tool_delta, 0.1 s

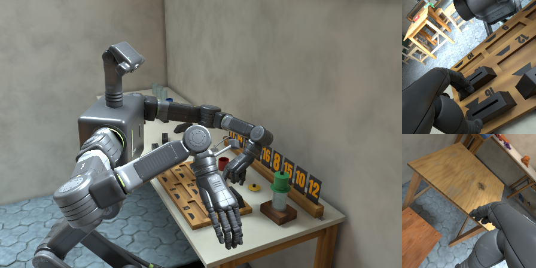R 52 559 720, 1 100 1, 50 0 -86, 96, tips 15 -12 123, 21 106 124, 4 106 125, -13 107 122, -28 104 102. L 128 757 1244, -1 100 -2, 91 2 41, 48, tips 15 -15 124, 24 -78 125, 6 -79 126, -10 -41 62, -22 -39 57. Base. Camera 850, 0 40 92, 100 1 0

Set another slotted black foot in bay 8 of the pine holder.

R500500500500500500500 L500500496500500500499t500500500i500500500m500500500r500500502l500500502 B500500500
